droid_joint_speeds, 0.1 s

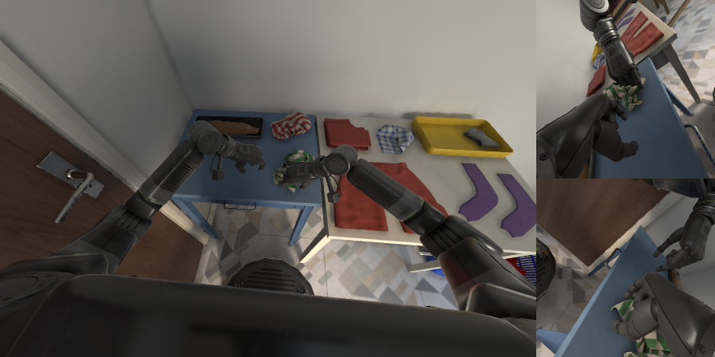R joints 42 34 -56 101 69 -62 -45, 425 -57 797, 18 2 -98, -1 100 2, 28, tips 15 17 125, 15 76 125, 6 43 74, -10 40 66, -21 39 60. L joints 34 30 -34 108 58 -77 -34, 451 98 853, 16 3 -99, -27 96 -2, 28, tips 15 -17 125, 15 -76 125, 6 -43 74, -10 -40 67, -22 -39 60. Torso joints 296. Base. Head 5 55. Camera 82 6 1373, 54 5 -84, 9 -100 0

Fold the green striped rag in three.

[-0.04, 0.00, -0.02, -0.05, -0.01, 0.06, -0.05, 0.71, 0.000, 0.000, 0.000, 0.000, 0.000, 0.000, 0.000, 0.000, 0.000, 0.000, 0.000, 0.000, 0.000, 0.000, 0.000, 0.00, 0.00, 0.00, 0.00, 0.00, 0.00, 0.00, 0.71, 0.000, 0.000, 0.000, 0.000, 0.000, 0.000, 0.000, 0.000, 0.000, 0.000, 0.000, 0.000, 0.000, 0.000, 0.000, 0.000, 0.000, 0.000, 0.00, 0.00, 0.00]
